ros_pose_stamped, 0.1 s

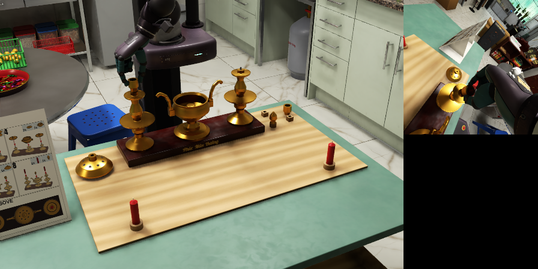R 425 -229 261, 0 0 -100, 7 -100 0, 15, tips 14 25 124, 15 65 126, 7 45 70, -10 42 62, -22 41 56. Base. Camera 1680 -517 809, -80 32 -50, 38 92 -3
pose: {position: {x: 0.4255, y: -0.2292, z: 0.2611}, orientation: {x: 0.999, y: 0.033, z: -0.001, w: 0.000}}
gripper: {position: 0.0152}
thumb: {thumb_x: 0.0139, thumb_y: 0.0251, thumb_z: 0.1244}
index: {index_x: 0.0152, index_y: 0.0655, index_z: 0.1259}
middle: {middle_x: 0.0069, middle_y: 0.0451, middle_z: 0.0696}
ring: {ring_x: -0.0100, ring_y: 0.0422, ring_z: 0.0616}
little: {little_x: -0.0218, little_y: 0.0409, little_z: 0.0555}
base: {forward: 0.0000, left: 0.0000, turn_left: 0.000}

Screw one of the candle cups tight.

pose: {position: {x: 0.4259, y: -0.2287, z: 0.2614}, orientation: {x: 0.999, y: 0.032, z: -0.001, w: 0.000}}
gripper: {position: 0.0203}
thumb: {thumb_x: 0.0119, thumb_y: 0.0221, thumb_z: 0.1244}
index: {index_x: 0.0168, index_y: 0.0695, index_z: 0.1259}
middle: {middle_x: 0.0069, middle_y: 0.0450, middle_z: 0.0692}
ring: {ring_x: -0.0100, ring_y: 0.0421, ring_z: 0.0612}
little: {little_x: -0.0213, little_y: 0.0410, little_z: 0.0551}
base: {forward: 0.0001, left: 0.0000, turn_left: 0.000}
